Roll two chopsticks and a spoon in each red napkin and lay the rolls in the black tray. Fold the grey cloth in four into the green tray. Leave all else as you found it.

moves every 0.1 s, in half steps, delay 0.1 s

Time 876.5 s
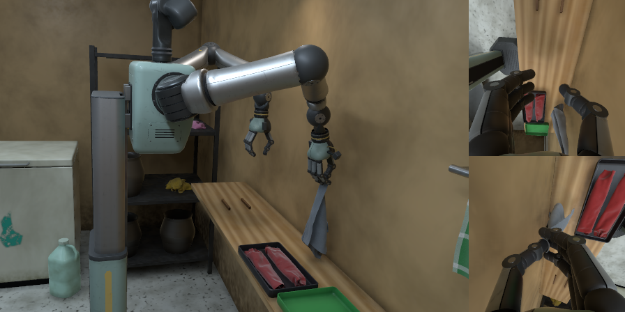C514 R585597580522596516415527454000t500494645i523497644m500509649r477500644e547503502 L532595660500600499595500530041t500530645i523472646m500471647r477472646e473496698

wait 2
R496498498
R493490501502506501500 L496502503498500499500
R492480503503512504500 L495504506495500497500
R489472504502516505500 L493506510493500497500
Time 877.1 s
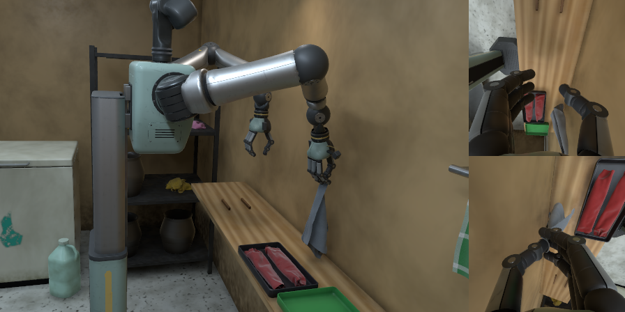C514 R584595580522596516414527457000t500494645i523497644m500509649r477500644e547502501 L532595660500600498595500530041t500530645i523472646m500471647r477472646e471497699

R487466505502520505500 L491506514493498497500
R486460507503522508500 L492506516491500496500
R486460507503522508500 L492508516488500497500
R484460506503524508500 L492508516488500497500
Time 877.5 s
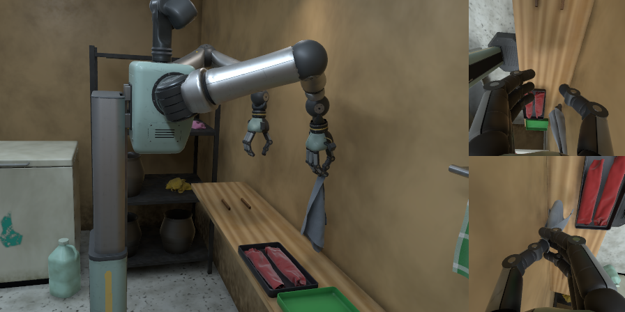C514 R582587581519597515407523472000t500494645i523497644m500509649r477500644e546499502 L530596664503600492595500531041t500530645i523472646m500471647r477472646e465500704

R484462506503526508500 L492508516489500495500
R485462508503526508500 L492508516488500497500
R485468508503524508500 L492508516488500497500
R485474508503524508500e495482511 L493510514489500495500
